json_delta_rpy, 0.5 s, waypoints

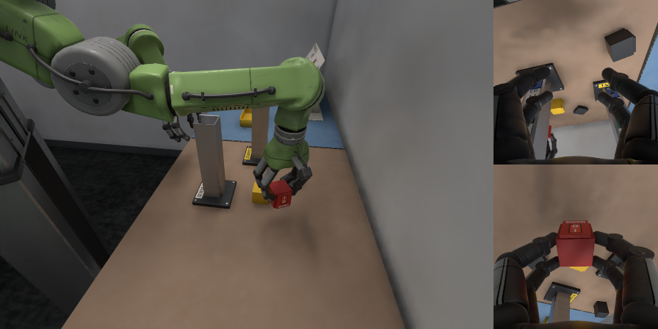R 407 -336 114, 2 10 -99, -97 23 1, 38, tips 18 -27 145, 18 27 146, -18 27 145, -18 -27 146. L 311 -3 146, 24 -21 -95, 81 59 8, 64, tips 18 40 147, 18 -40 147, -18 -40 146, -18 40 147. Base. Camera 127 -647 492, 42 68 -60, 85 -52 -1

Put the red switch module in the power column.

{"right": {"position": {"x": 42.1, "y": 88.5, "z": 106.8}, "rotation": {"roll": -2.5, "pitch": 0.4, "yaw": -51.6}, "grip": 0.19, "thumb": {"thumb_x": 0.0, "thumb_y": 27.1, "thumb_z": -11.0}, "index": {"index_x": 0.0, "index_y": -39.0, "index_z": -18.0}, "middle": {"middle_x": 0.0, "middle_y": -39.0, "middle_z": -18.0}, "ring": {"ring_x": 0.0, "ring_y": 39.1, "ring_z": -18.0}}, "left": {"position": {"x": 0.5, "y": 0.1, "z": -0.1}, "thumb": {"thumb_x": 0.0, "thumb_y": 0.6, "thumb_z": 0.3}, "index": {"index_x": 0.0, "index_y": -0.3, "index_z": 0.0}, "middle": {"middle_x": 0.0, "middle_y": -0.1, "middle_z": -0.1}, "ring": {"ring_x": 0.0, "ring_y": 0.4, "ring_z": 0.3}}}
